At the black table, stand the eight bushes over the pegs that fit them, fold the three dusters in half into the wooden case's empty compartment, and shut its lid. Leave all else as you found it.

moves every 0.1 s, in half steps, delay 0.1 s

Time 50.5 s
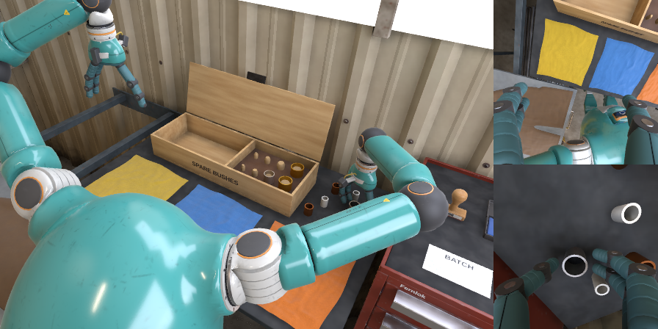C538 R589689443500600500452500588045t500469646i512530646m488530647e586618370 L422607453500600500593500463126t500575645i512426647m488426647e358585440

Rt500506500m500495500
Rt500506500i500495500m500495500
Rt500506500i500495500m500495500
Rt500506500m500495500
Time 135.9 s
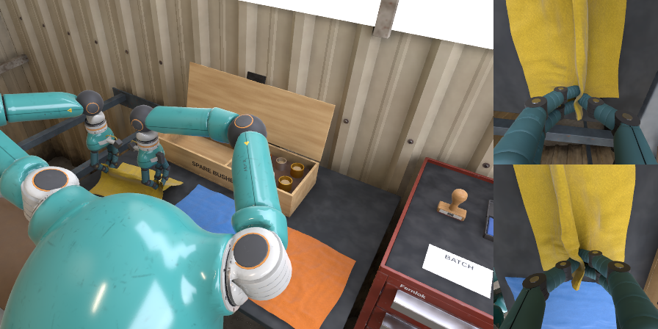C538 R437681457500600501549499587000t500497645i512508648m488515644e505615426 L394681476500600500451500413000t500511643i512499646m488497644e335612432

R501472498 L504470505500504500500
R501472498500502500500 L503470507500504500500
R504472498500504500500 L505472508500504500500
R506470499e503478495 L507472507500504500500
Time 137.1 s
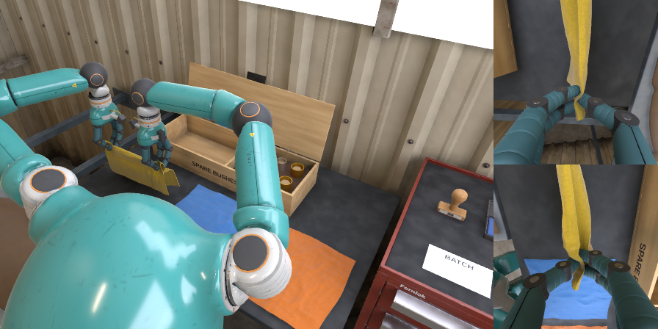C538 R441663457500600500554500584000t500497645i512508648m488515644e507606424 L400663481500600500446500416000t500511644i512499646m488497644e340611438

R503494499 L502494504i500511495
hold
L500500500
hold
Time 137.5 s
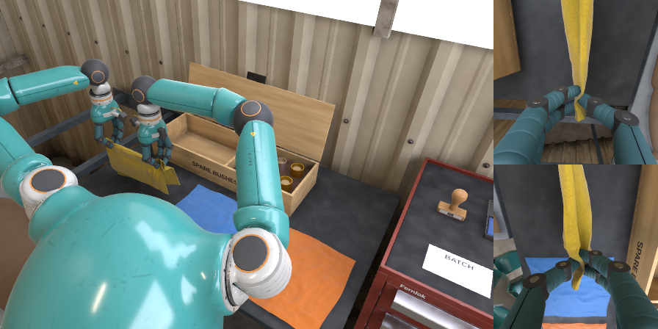C538 R441662457500600500554500584000t500497645i512508648m488515644e508605424 L400662481500600500446500416000t500511644i512499646m488497644e340611438

hold
hold
hold
hold
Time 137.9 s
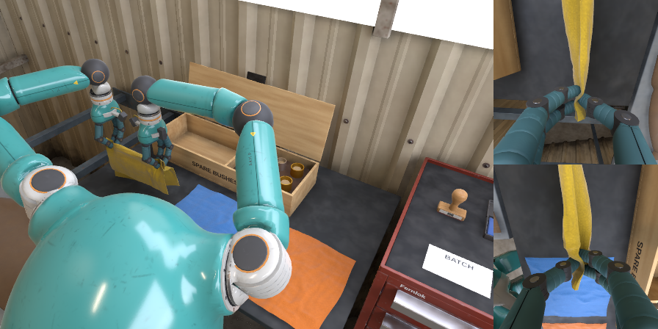C538 R441662457500600500554500584000t500497645i512508648m488515644e508605424 L400662481500600500446500416000t500511644i512499646m488497644e340611438

hold
hold
hold
hold
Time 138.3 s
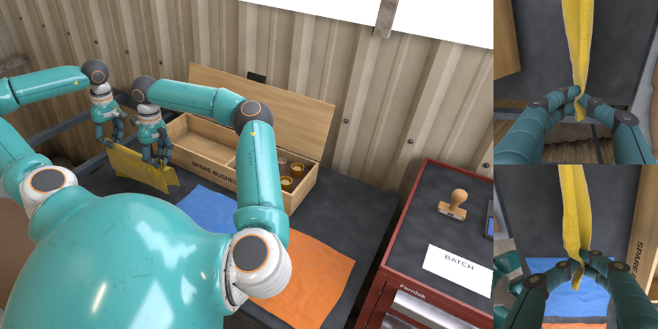C538 R441662457500600500554500584000t500497645i512508648m488515644e508605424 L400662481500600500446500416000t500511644i512499646m488497644e340611438

hold
R504502501 L503500502
R511502502 L511500502500502500500
R523502505500502500500 L521500504
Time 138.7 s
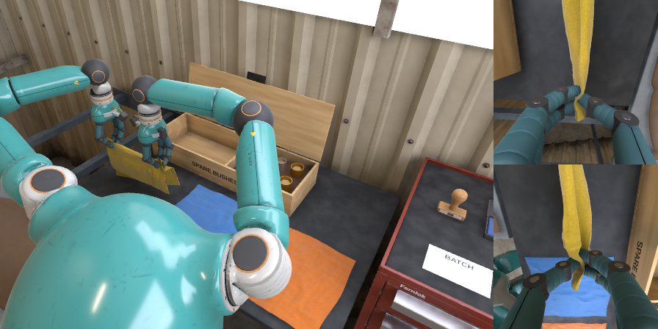C538 R442662457500600500554500584000t500497645i512508648m488515644e508605424 L402662481500600500445500416000t500511644i512499646m488497644e341611439

R531500508 L529500507
R538500508 L538500508
R542500508 L542502508e529494529
R544500509 L546502511
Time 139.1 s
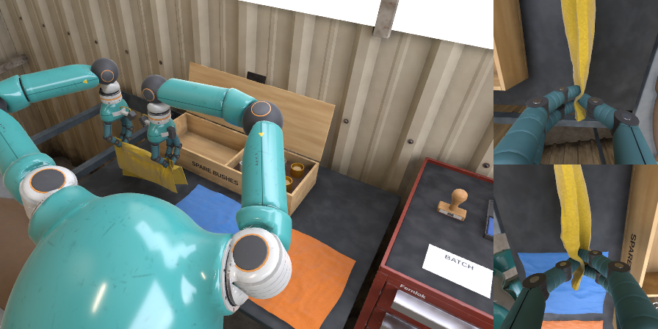C538 R449662459500600500555500584000t500497645i512508648m488515644e515606424 L409662483500600500445499417000t500511644i512499646m488497644e346610444

R544500509 L546500511
R544502509 L544500509
R543500511 L544500509
R541500515 L542500513503500499500
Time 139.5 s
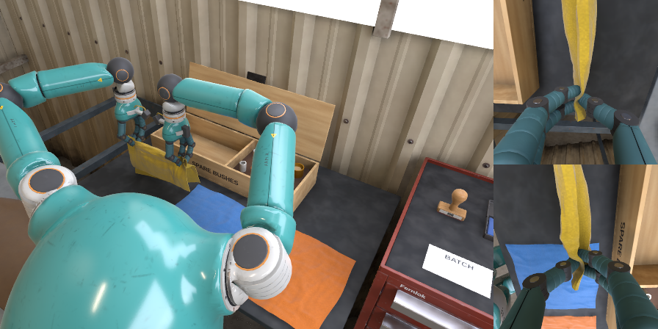C538 R459662461500600500555500584000t500497645i512508648m488515644e523606423 L419662485500600500445499417000t500511644i512499646m488497644e353610451

R538500518501500498500 L540500516
R534502522502500497500e515498495 L534502522501500498500
R530502527504502498500e509496497 L530504527502500497500e527498517
R524502530504500498500e506502499 L525504531504500498500
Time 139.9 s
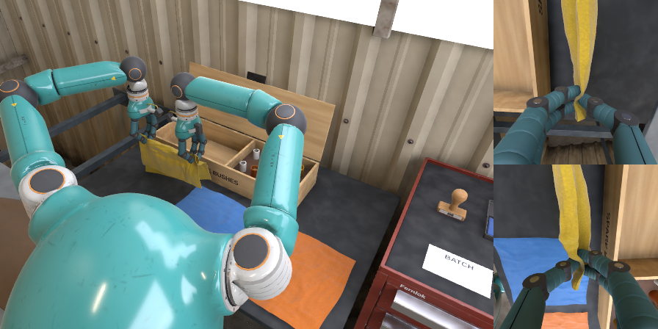C538 R466663465501600501555498583000t500497645i512508648m488515644e527606422 L426663490501600501445501417000t500511644i512499646m488497644e360611455

R521504533504500498500e499504502 L524502532507500497500
R521506533504500498500e499504502 L521506533
R522502536505500496500 L520504535504500498500
R523504534505500496500 L520504535505500496500
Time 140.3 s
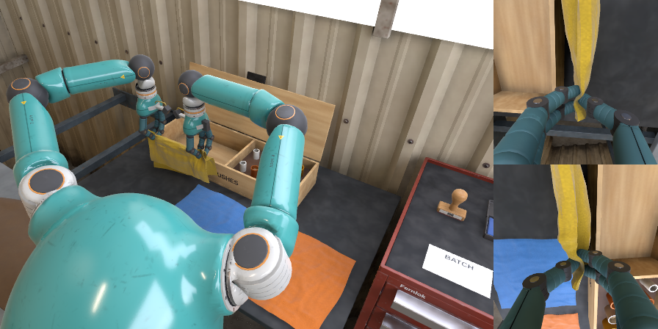C538 R471663473503600504555495583000t500497645i512508648m488515644e526607422 L431663497502600504445505417000t500511644i512499646m488497644e365611459

R521506533504500498500 L521504533505500496500
R521504533504500498500 L521504533504500498500
R521504533504500498500 L521506533504500498500
R521506533507500497500 L520508532507500497500
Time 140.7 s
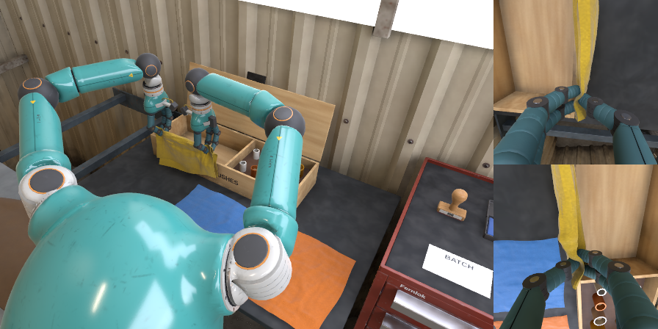C538 R476664480505600507555492583000t500497645i512508648m488515644e526609423 L436664504504600507445508417000t500511644i512499646m488497644e370612461

R521510530507500497500 L519510529507500497500
R517514525505500496500 L517512525508500495500
R515516524508500495500 L515516524508500495500
R512518522509500494500 L515518521508500495500
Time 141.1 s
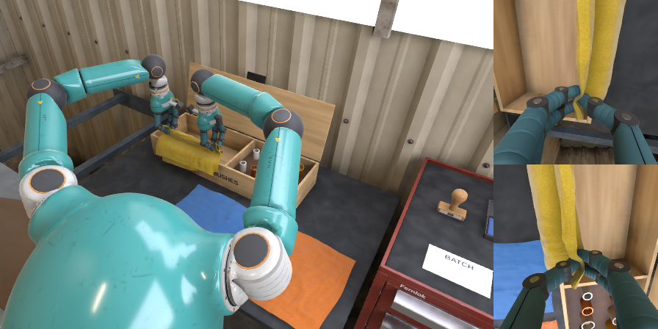C538 R480667486508599511555486583000t500497645i512508648m488515644e525611424 L440667510507599512446514417000t500511644i512499646m488497644e373614463

R513520520508500495500 L513520520508500495500
R512522518508500495500 L511522519508500495500
R514520519508500495500 L511522519508500495500
R511520519508500495500e496502502 L513520520509500494500
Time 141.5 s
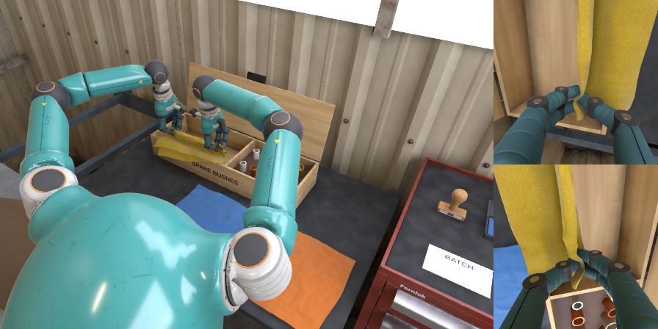C538 R483671490511598517554480582000t500497645i512508648m488515644e525613424 L443671515511598517446520418000t500511644i512499646m488497644e374617464

R513522520508500495500 L513520520509502494500
R511518517508500495500 L511518517506502494500
R510516514505500496500 L508516513505500496500
R508510510504500498500 L508512510
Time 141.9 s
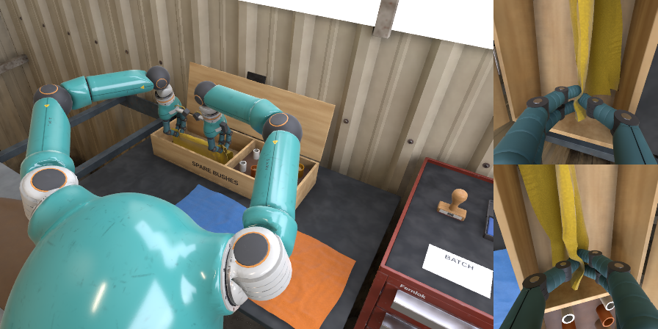C538 R486676494515597522553474581000t500497645i512508648m488515644e525614425 L446675518515596522447526420000t500511644i512499646m488497644e375619465

R505508508504500498500 L505508508503500499500
hold
hold
hold
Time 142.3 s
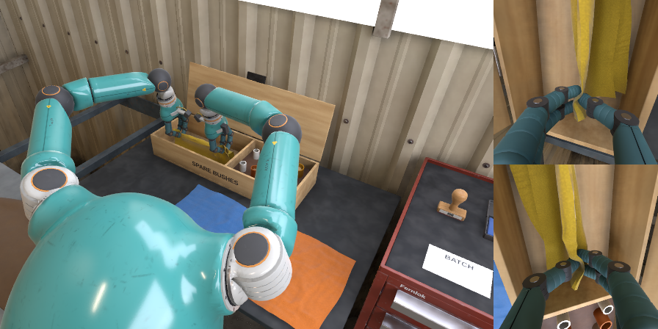C538 R486677495516596523553472580000t500497645i512508648m488515644e525615425 L446676519515596523447528420000t500511644i512499646m488497644e375619465

R502500501 L502500501
R502502504 L502502504501500498500
R505504508 L503504507
R504506512501500498500 L502506511503500499500
R505506515504500498500 L507506514503500499500
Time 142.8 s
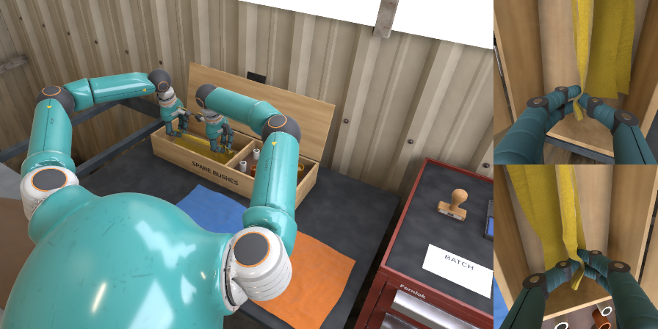C538 R487677497516596524553471580000t500497645i512508648m488515644e524615425 L447677521516596524447529420000t500511644i512499646m488497644e376620465

R506508516 L508508517503500499500
R508508517504500498500 L508508517504500498500
R508508517 L506510516e507500504
R508508517504500498500 L506508516502500497500
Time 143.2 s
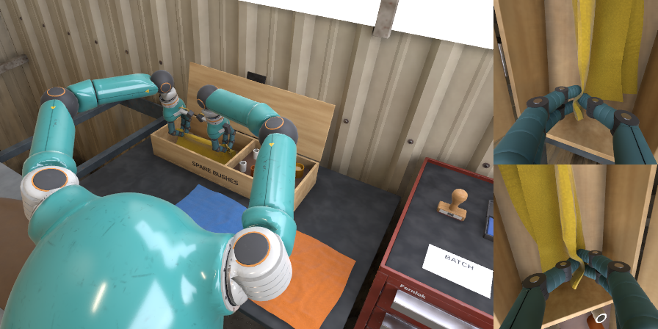C538 R488679501517595526552469579000t500497645i512508648m488515644e523617426 L449679525517595526447531421000t500511644i512499646m488497644e378621466

R508508517504500498500 L508506517504500498500
R508508517 L508508517504500498500
R506508516503500499500 L507510514
R506510513504500498500 L506510513503500499500
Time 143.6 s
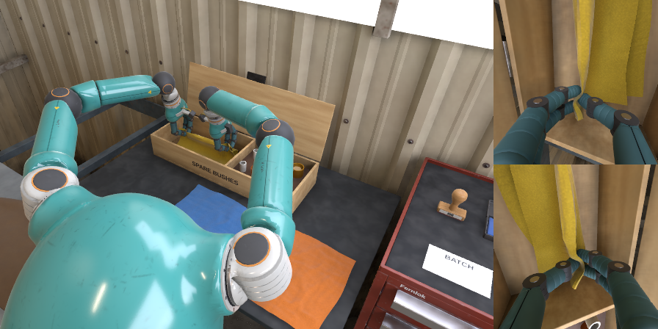C538 R490681504518594528552467579000t500497645i512508648m488515644e521619426 L450681528518594528448533421000t500511644i512499646m488497644e380622467

R507512512 L507512512503500499500
R506514509 L506514509
R505514508 L505514508501500498500
R505514508501500498500 L505512508
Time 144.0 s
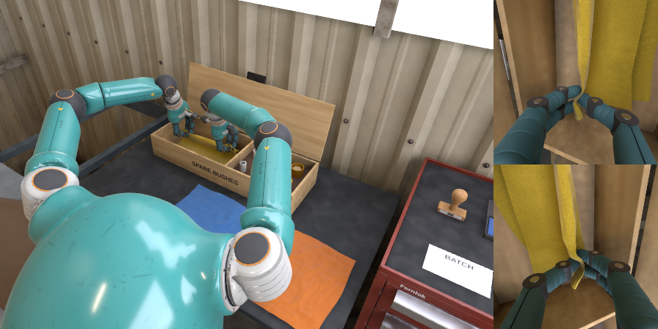C538 R491684506519594529552465578000t500497645i512508648m488515644e520621427 L452683530519594529448535422000t500511644i512499646m488497644e382624467

R505512508 L505512508
R505512508 L505512508503500499500
R504510505502500501500 L504512505
R502508504 L502508504
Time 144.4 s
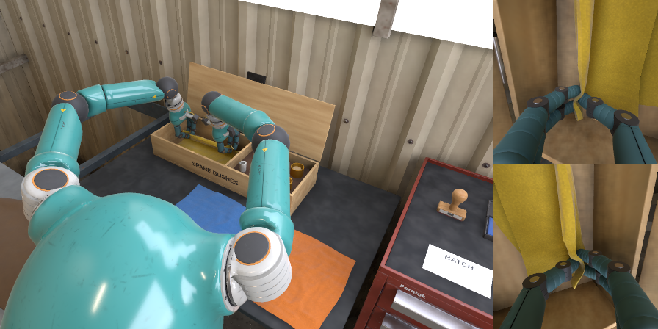C538 R492686508520593529551465578000t500497645i512508648m488515644e519623427 L453686532520593530448536422000t500511644i512499646m488497644e383625468

L502506501
R502502501
hold
hold
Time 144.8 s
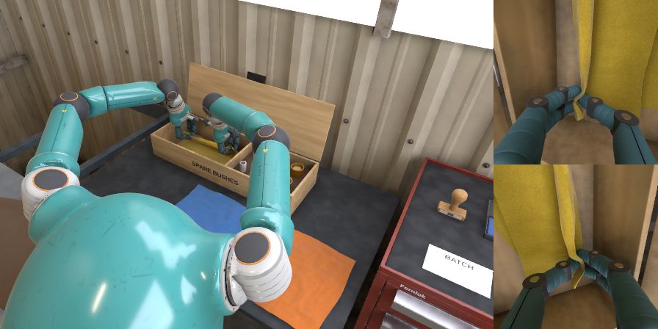C538 R493687508520593530551464578000t500497645i512508648m488515644e519624427 L453687532520593530448536422000t500511644i512499646m488497644e383626468

R500500500
hold
hold
Rm500507502
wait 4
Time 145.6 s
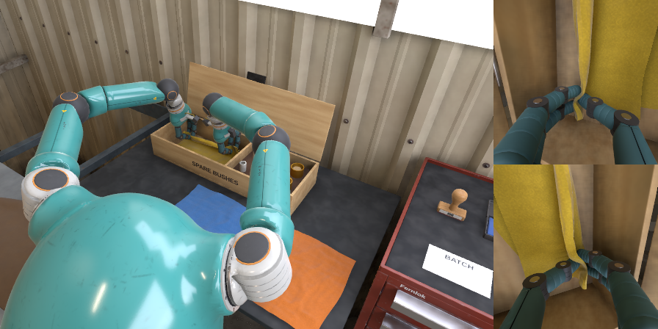C538 R493687508520593530551464578000t500497645i512508648m488521646e519624427 L453687532520593530448536422000t500511644i512499646m488497644e383626468

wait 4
Rt500499500i500496498m500496500
hold
hold
Rm500496500
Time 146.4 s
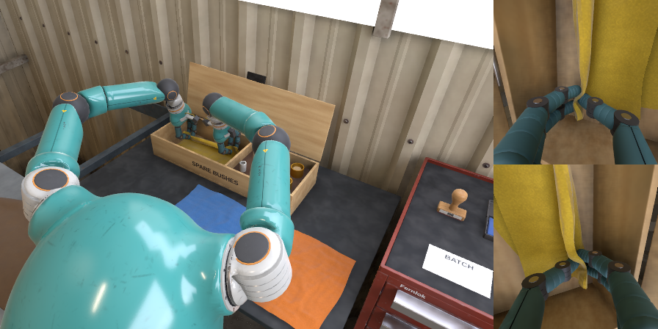C538 R493687508520593530551464578000t500496645i512508648m488517646e519624427 L453687532520593530448536422000t500511644i512499646m488497644e383626468

Ri500497499m500496500
Rm500496500
Rm500495500
Rm500495500
Rm500495500
Rm500494500
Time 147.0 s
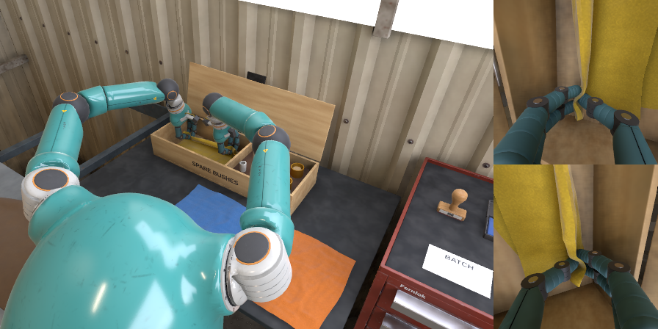C538 R493687508520593530551464578000t500495646i512508648m488513647e519624427 L453687532520593530448536422000t500511644i512499646m488497644e383626468

Rm500494500
Rt500501500m500493499
Rm500493499
Rm500492499
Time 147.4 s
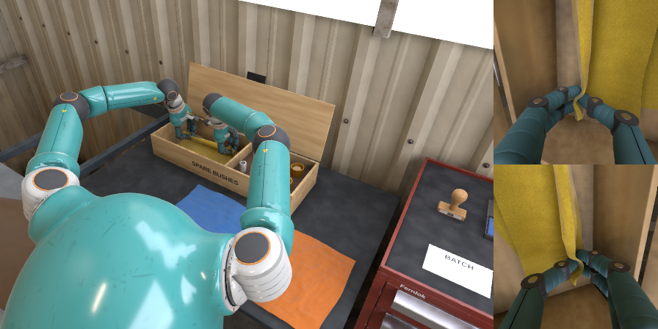C538 R493687508520593530551464578000t500494646i512508648m488508647e519624427 L453687532520593530448536422000t500511644i512499646m488497644e383626468

Rm500493499
Rm500492499
Rt500508497i500493497m500494497
Rt500513494i500489495m500490495
Rt500517492i500486494m500488493
hold
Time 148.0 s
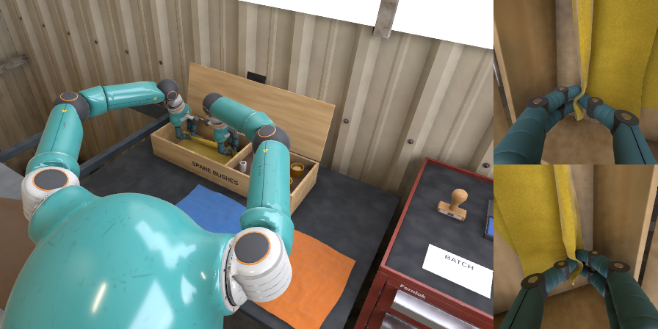C538 R493687508520593530551464578000t500494646i512507648m488507648e519624427 L453687532520593530448536422000t500511644i512499646m488497644e383626468

Ri500498498m500498498
Ri500496498m500497498
hold
Ri500493497m500493497
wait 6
R498498499 L500498500
R498496496 L498496499497500501500
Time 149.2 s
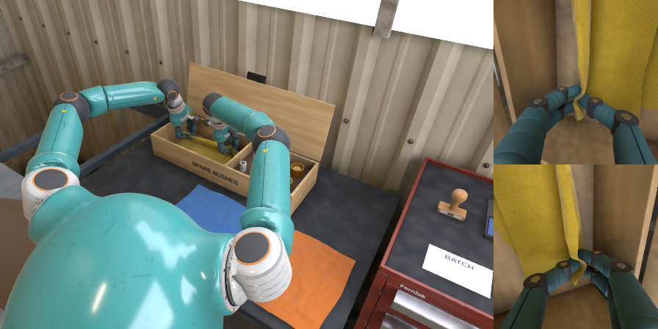C538 R493687508520593530551464578000t500497645i512510648m488510648e519624427 L453687532520593530448536422000t500511644i512499646m488497644e383626468

R496492495497500501500 L496492495496500502500
R495488492496500502500 L495488492496500502500
R494486491495500504500 L492484490496500502500
R495484490493500503500 L492484490495500504500
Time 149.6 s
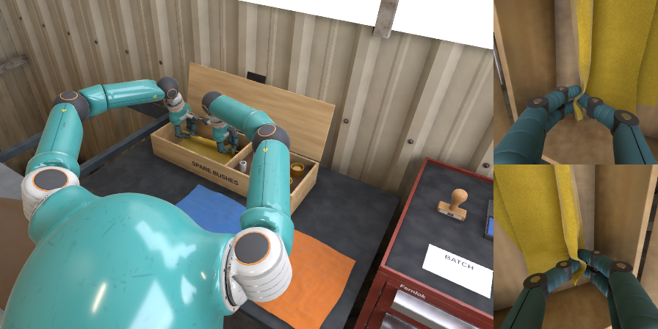C538 R492685507518594528552466579000t500497645i512510648m488510648e520622427 L452685531518594528448533421000t500511644i512499646m488497644e383624468

R493484488493500503500 L493484488495500504500
R490484489495500504500 L493484488493500503500
R493482488495500504500e502484497 L493482488493500503500
R493482488495500504500 L492484490495500504500
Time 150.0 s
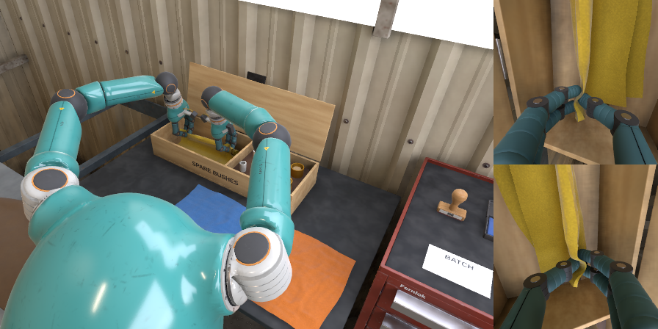C538 R490681504516596524553471580000t500497645i512510648m488510648e520620427 L450681528516596524447529420000t500511644i512499646m488497644e383622468

R492484490495500504500 L492486490495500504500
R494490491494500501500 L494488491496500502500
R496492495497500501500 L496490495496500502500
R497494498499500502500 L498494496
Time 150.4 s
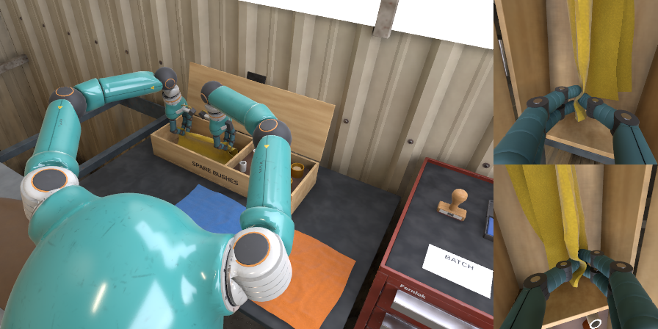C538 R489678502514597521553475581000t500497645i512510648m488510648e519619426 L449678526514597521446525419000t500511644i512499646m488497644e383621467

R499496497
hold
hold
hold
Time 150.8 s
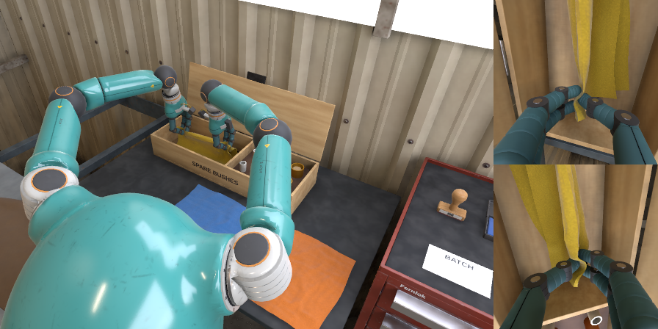C538 R488678502513597520553476581000t500497645i512510648m488510648e520618426 L449678526513597520446524419000t500511644i512499646m488497644e383621467

R498500499
R497500498497500501500 L498500499499500502500
R494500494496500502500 L498498499
R494498491496500502500 L498498499496500502500
R492498490495500504500 L498498499496500502500
R490498489493500503500 L499498497496500502500
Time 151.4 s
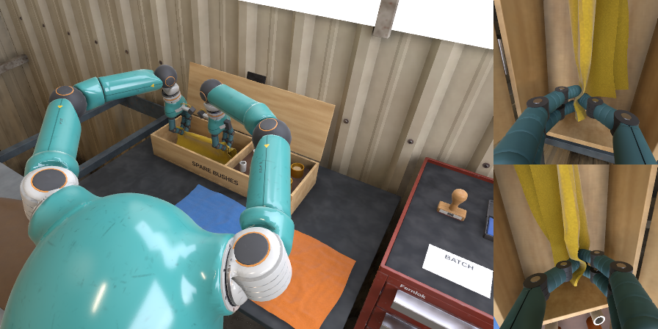C538 R487677500512598518554478582000t500497645i512510648m488510648e519618426 L448677525512598518446522419000t500511644i512499646m488497644e384621467

R490498489492500505500 L499500497495500504500
R490496489494500506500 L499500497495500504500
R492498487495500504500 L499498497495500504500
R492498487493500503500 L497498498496500502500
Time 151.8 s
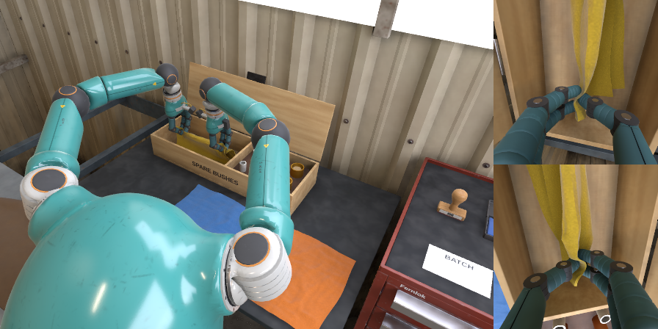C538 R485677498509599513554484582000t500497645i512510648m488510648e519619426 L448677525510598515446518418000t500511644i512499646m488497644e386620468

R490498489493500503500 L498498499496500502500
R492498490495500504500 L498500499496500502500
R494500494
R498500496497500501500 L500500500499500502500
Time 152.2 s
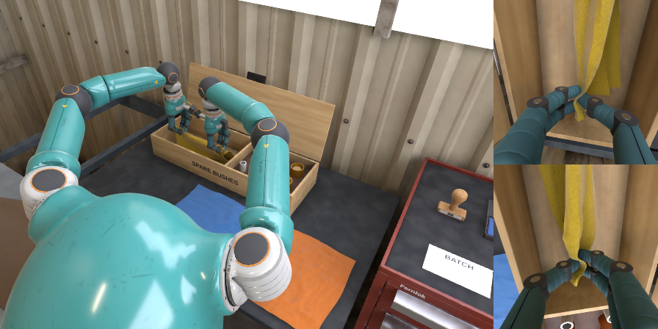C538 R483677495506599509555489583000t500497645i512510648m488510648e519619427 L447677524508599512445515418000t500511644i512499646m488497644e387620468

hold
hold
hold
R500496500 L499496497
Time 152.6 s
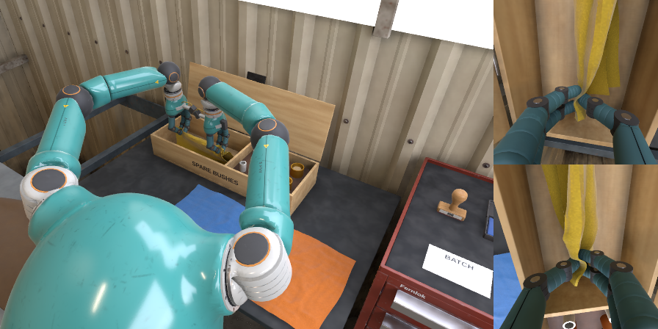C538 R483677495506599508555489583000t500497645i512510648m488510648e518619427 L447677524507599512445514418000t500511644i512499646m488497644e387620468

R498492499 L496490495
R498484496499500502500 L494484494497500501500
R499480494 L494480491
R499474494499500502500 L494474487496500502500
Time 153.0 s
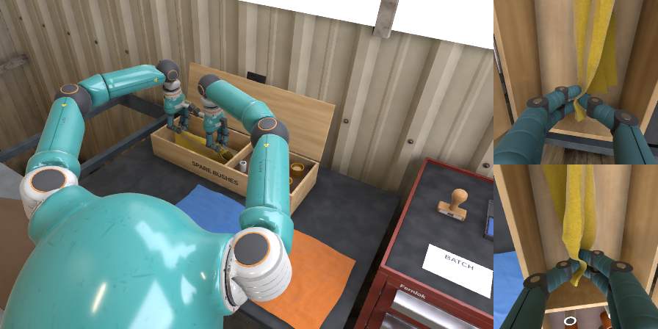C538 R482674494506600508555490583000t500497645i512510648m488510648e518617426 L446674523507599511445513418000t500511644i512499646m488497644e386619468

R497472493496500502500 L491470485496498502500
R497470493 L491470485496500502500
R496470495497500501500 L490470486495500504500
R496470495499500502500 L491470485495500504500
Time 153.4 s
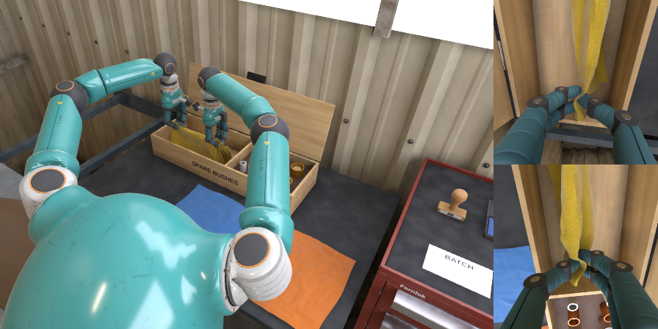C538 R482667493505600506555492583000t500497645i512510648m488510648e518615426 L444668520505600508445509417000t500511644i512499646m488497644e385616467

R495470492496500502500e494480494 L491468485496500502500
R498470492 L491468485496500502500
R497468493497500501500 L491468485496500502500
R497472493 L491470485496500502500
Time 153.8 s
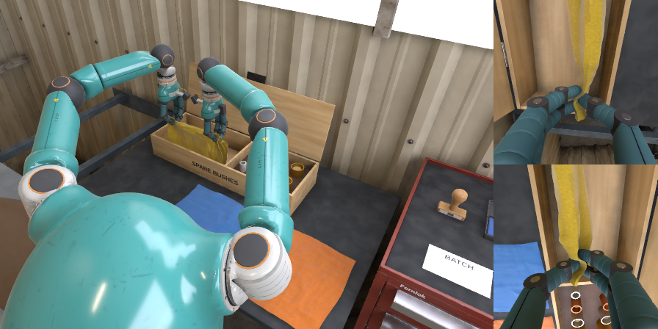C538 R481661491503600504555495583000t500497645i512510648m488510648e516611425 L442661516503600505445506417000t500511644i512499646m488497644e384613466

R494470491498500503500 L489470483496500502500
R493470486 L489472481496500502500
R489470483497500501500 L487470480496500502500e489480491
R487472480497500501500 L487470480
